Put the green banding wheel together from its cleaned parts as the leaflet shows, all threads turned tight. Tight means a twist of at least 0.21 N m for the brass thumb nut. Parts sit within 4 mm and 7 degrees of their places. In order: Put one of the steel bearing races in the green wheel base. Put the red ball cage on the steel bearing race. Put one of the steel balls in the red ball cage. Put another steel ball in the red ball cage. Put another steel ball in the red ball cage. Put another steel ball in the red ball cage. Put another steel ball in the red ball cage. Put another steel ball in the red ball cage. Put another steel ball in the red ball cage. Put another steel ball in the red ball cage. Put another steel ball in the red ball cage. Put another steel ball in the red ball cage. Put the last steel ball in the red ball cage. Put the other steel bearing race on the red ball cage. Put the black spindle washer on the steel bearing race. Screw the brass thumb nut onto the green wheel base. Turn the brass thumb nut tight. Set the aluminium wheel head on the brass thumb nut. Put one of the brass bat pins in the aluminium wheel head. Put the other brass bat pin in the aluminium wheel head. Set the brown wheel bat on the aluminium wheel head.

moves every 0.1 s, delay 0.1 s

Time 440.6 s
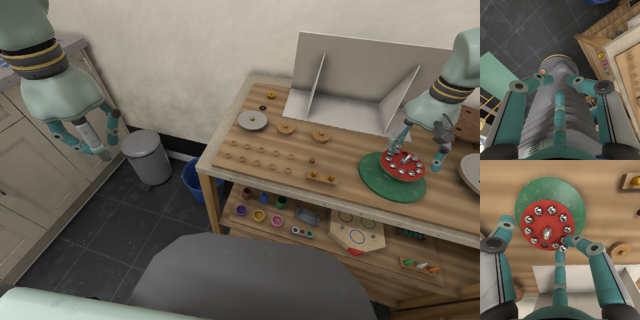C550 R602597343500600500434500575061t500417646i514508649m487508649e630554280 L436571316500600500538500592025t500521646i518490647m482490646e373528290 E508550

R516499503
R517498500
R517499498
R516499496
R513502495
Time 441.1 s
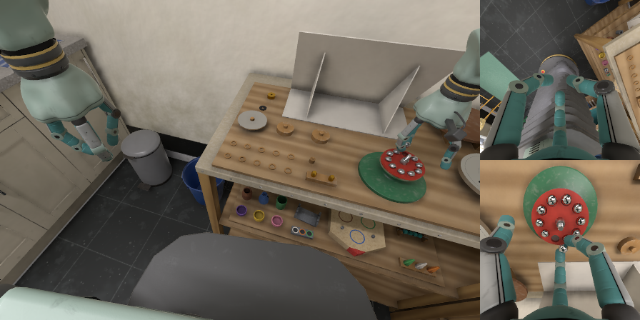C550 R609597344500600500434500575061t500417646i514508649m487508649e631553278 L436571316500600500538500592025t500521646i518490647m482490646e373528290 E508550

R508503496
R504506497
R501506498
R500506498
R499505498
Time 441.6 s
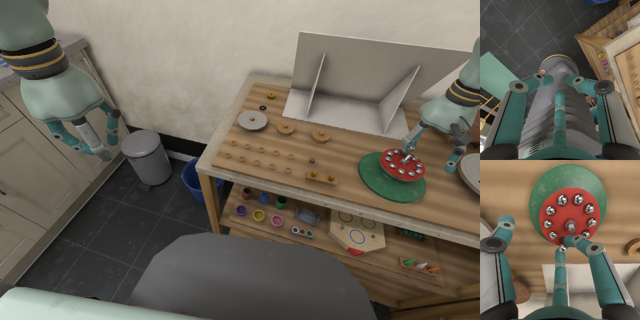C550 R611600343500600500434500575061t500417646i514508649m487508649e632554276 L436571316500600500538500592025t500521646i518490647m482490646e373528290 E508550

hold
R500501499
R500499499
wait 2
R499499500
hold
R499499500
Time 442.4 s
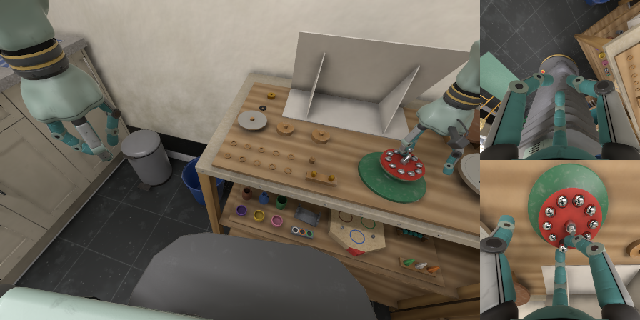C550 R611601343500600500434500575061t500417646i514508649m487508649e632555276 L436571316500600500538500592025t500521646i518490647m482490646e373528290 E508550

hold
hold
Ri502501500m498501500
hold
Rm498501500
Ri502501500m498501500
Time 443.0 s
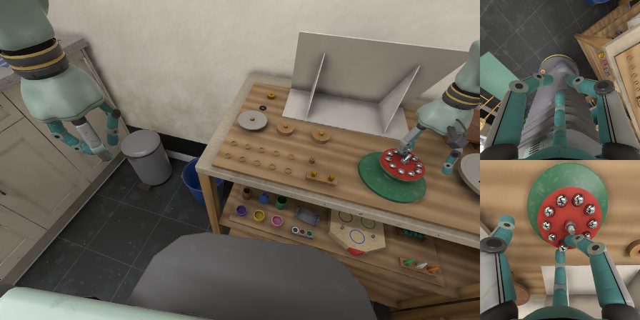C550 R611601343500600500434500575063t500417646i516509649m485509649e632555276 L436571316500600500538500592025t500521646i518490647m482490646e373528290 E508550

Ri502501500m498501500
Ri502501500m498501500
Ri502501500m498501500
Ri502501500m498501500
Ri502501500m498501500
Ri502501500m498501500
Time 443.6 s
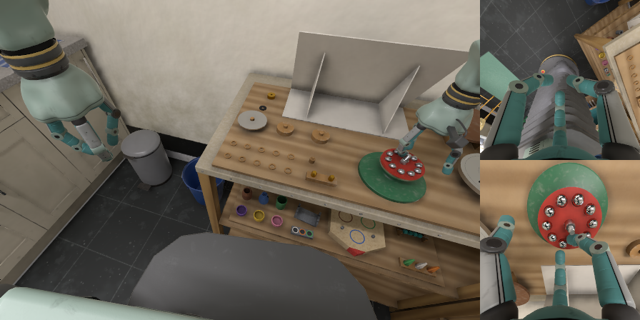C550 R611601343500600500434500575068t500417646i519511649m482511649e632555276 L436571316500600500538500592025t500521646i518490647m482490646e373528290 E508550

Ri502501500m498501500
Ri502501500m498501500
Ri502501500m498501500
R500497499m498501500
R500490499
R499480499i501500499m499500499
R498462497
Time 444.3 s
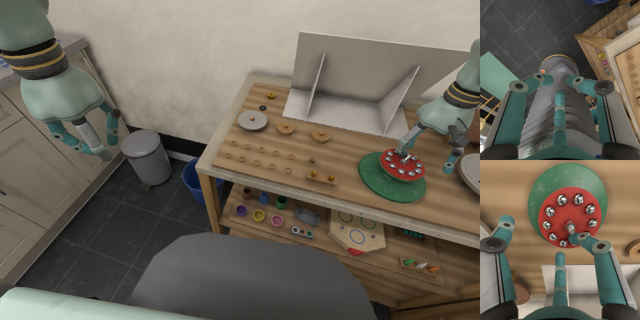C550 R611599343500600500434500575072t500417646i521513649m479513649e632555276 L436571316500600500538500592025t500521646i518490647m482490646e373528290 E508550

R496448493i500500499m500500499
R487446477i499499499m501499499
R476455459m502499499e509474482
R466472442i498499499
R462484434
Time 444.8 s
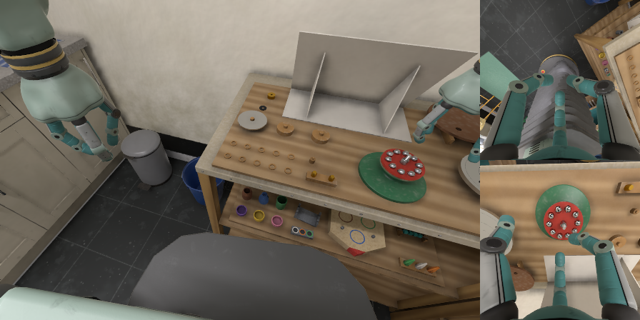C551 R606581335500600501434500575071t500417646i521512647m480512647e633544274 L436571316500600500538500592025t500521646i518490647m482490646e373528289 E508550

R460492431
R460495431499500500500
R461495434
R464495438
R471496451
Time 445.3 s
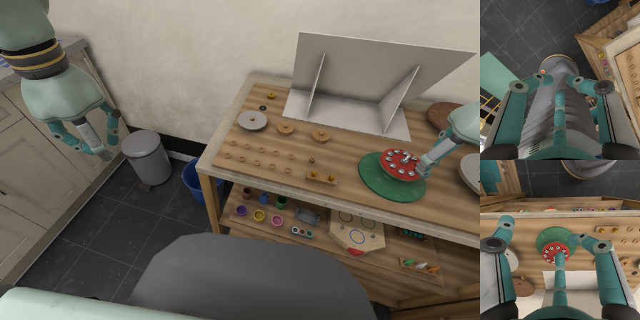C550 R589577305501600501434500575070t500417646i520511647m480511647e639544263 L436571316500600500538500592025t500521646i518490647m482490646e373528290 E508550

R480497464
R489499480
L500499499
hold
hold
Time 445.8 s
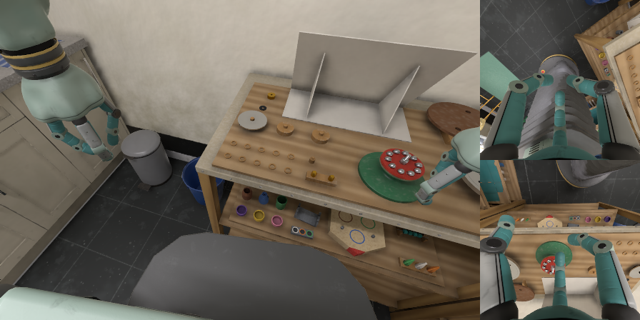C550 R584577295501600500434500575070t500417646i520511647m480511647e639545263 L436571316500600500538500592025t500521646i518490647m482490646e373528290 E508550

hold
B501500497
B505498487
B511496471
B516494455
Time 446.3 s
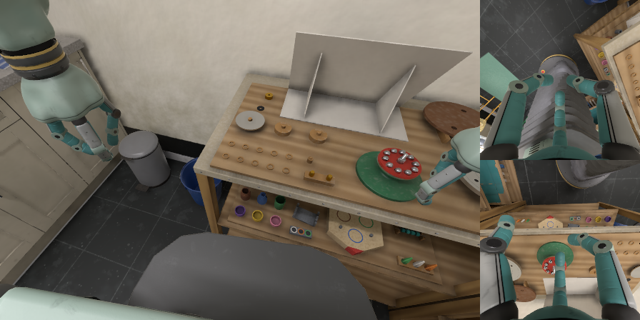C550 R584576296501600500434500575070t500417646i520511647m480511647e639545265 L436571316500600500538500592025t500521646i518490647m482490646e373528289 E508550

B521492442
B525489433
B528488425
B529488421
B529488420
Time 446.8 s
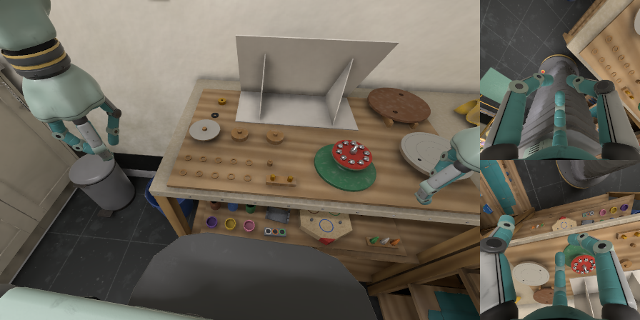C551 R584577295500600500434500575070t500417646i520511647m480511647e639545263 L436571316500600500538500592025t500521646i518490647m482490646e373528290 E508550

B528488424
B525489430
B521491440
B517493452
B512495467
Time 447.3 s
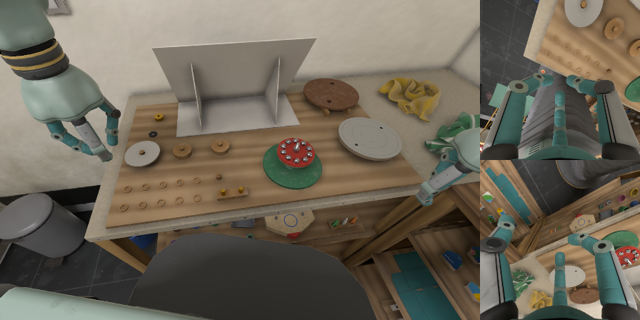C551 R583577295500600500434500575070t500417646i520511647m480511647e637545263 L436571316499600500538501592025t500521646i518490647m482490646e371528286 E508550

B507497483
hold
hold
R498498499
hold
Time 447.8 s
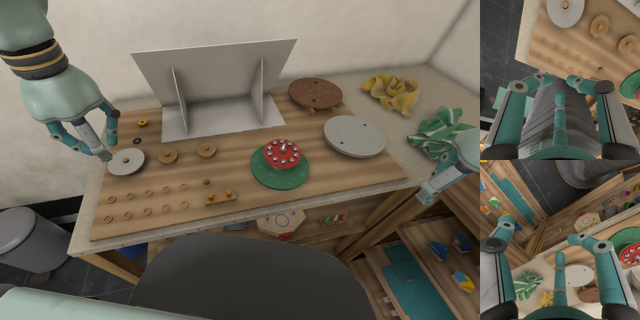C550 R584577295500600500434500575070t500417646i520511647m480511647e639545263 L436570316500600500538500592025t500521646i518490647m482490646e373528290 E508550

hold
hold
hold
hold
L497502502500502500500t500502500i502499500m498499500
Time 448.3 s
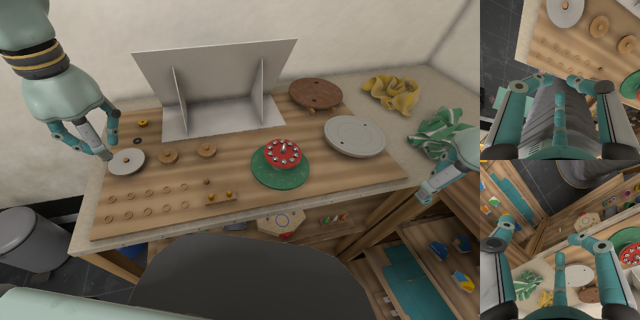C550 R584577295500600500434500575070t500417646i520511647m480511647e639545263 L436571316500600500538500592025t500521646i518490647m482490646e373528290 E508550

L495506506500503500500t500511500i509494500m490495500
L493509511500505500500t500519500i516490500m484490500
L491511513500505500500t500524500i521488500m478487500
L491511514500506500500t500526500i523487500m476486500
L491512513500506500500t500525500i523487500m476487500
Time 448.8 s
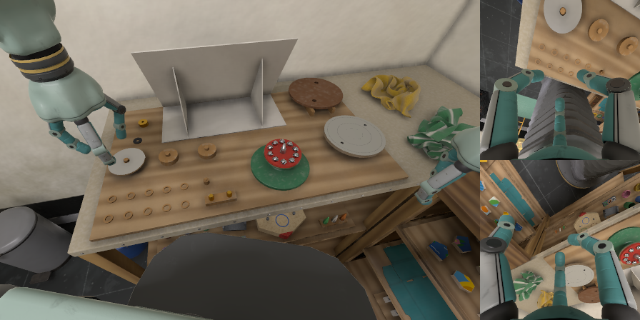C550 R584577295500600500434500575070t500417646i520511647m480511647e639545263 L433574320500600499544501590076t500547647i539478647m461477647e372530289 E508550

L491511513501507500500m484491500
L491511513501507500500
L491511514501506500500
L491512514500506500500
L491512513500506500500
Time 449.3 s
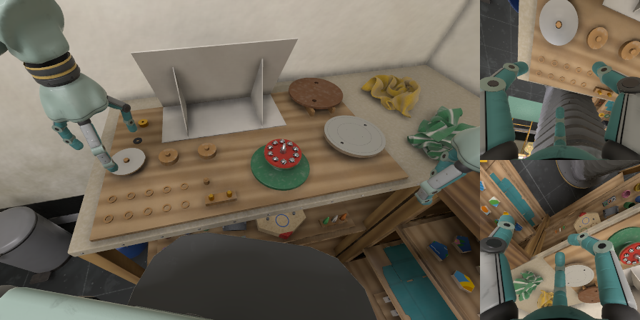C550 R584577295500600500434500575070t500417646i520511647m480511647e639545263 L430579326500600500552500586111t500564647i555469647m445469647e372532289 E508550

L491512513500506500500
L491511513501506500500
L491511513501506500500
L491511513501506500500
L491511514500506500500
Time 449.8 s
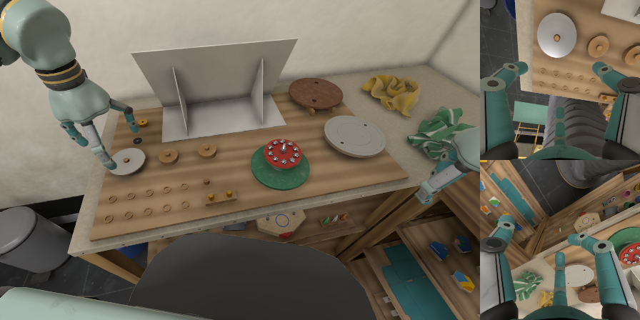C550 R584577295500600500434500575070t500417646i520511647m480511647e639545263 L426585332500600500559500581111t500564646i555468647m445468647e371534289 E508550

L491511514500506500500
L491511514500506500500
L491512513500507500500
L491512512500507500500
L492513512501507500500
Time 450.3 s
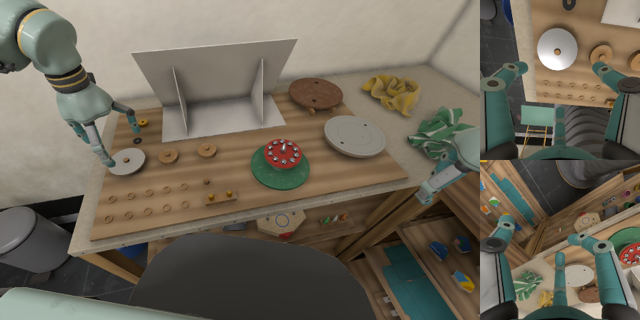C550 R584577295500600500434500575070t500417646i520511647m480511647e639545263 L422591339500600499567500574111t500564646i555468647m445468647e371537290 E508550

L493514511501506500500
L494515510501506500500
L494516508500505500500
L495517507
L496519506
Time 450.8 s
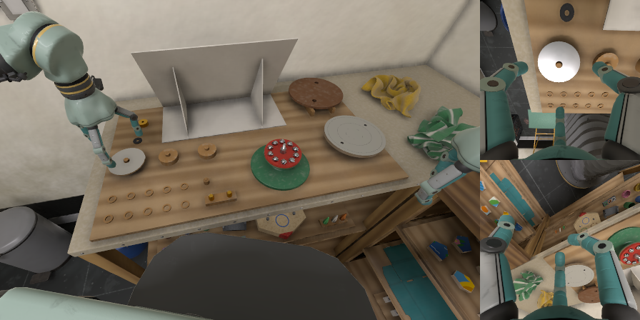C550 R584577295500600500434500575070t500417646i520511647m480511647e639545263 L419598343500600500573500568111t500564646i555468647m445468647e371539291 E508550

L497519504
L498519502
L499519501
L499520500
L500520499
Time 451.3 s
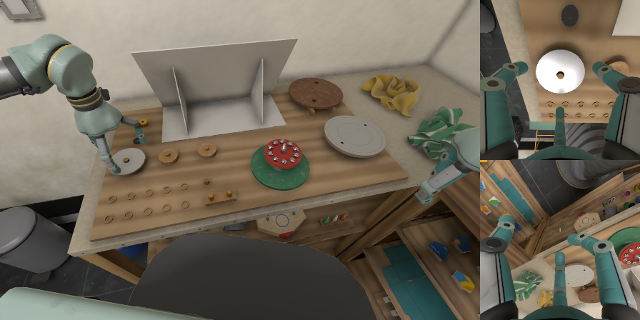C550 R584577295500600500434500575070t500417646i520511647m480511647e639545263 L418606345500600500573500568111t500564646i555468647m445468647e372542292 E508550

L500519499
L500518499
L500515499
L500510499
hold
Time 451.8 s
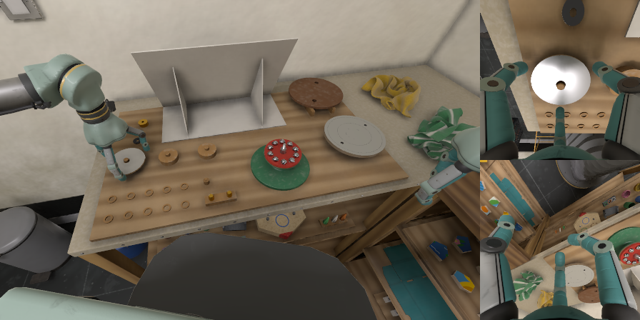C550 R584577295500600500434500575070t500417646i520511647m480511647e639545263 L418614345500600500573500568111t500564646i555468647m445468647e372546292 E508550

hold
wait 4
Lt500492500i497502500m504502500
hold
Lt500494500i496502500
Lt500499500i496502500m504502500
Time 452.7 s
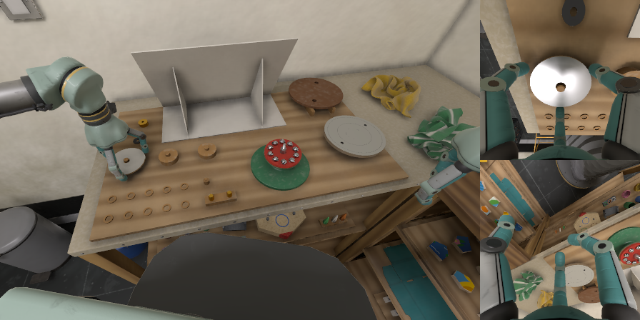C550 R584577295500600500434500575070t500417646i520511647m480511647e639545263 L418615345500600500573500568100t500556647i551471647m449471647e372546293 E508550

Li496502500m504502500
Li496502500m504502500
Lt500498500i496502500m499500500
L500499499t500497500i496502500
Lt500497500i496502500m499499500
Lt500497500i496502500
Lt500501500i499501500m501500500
Lt500497500i495504500m506504500
Lt500493500i491506499m511506500
Lt500491500i489507499m512507500
L500494499
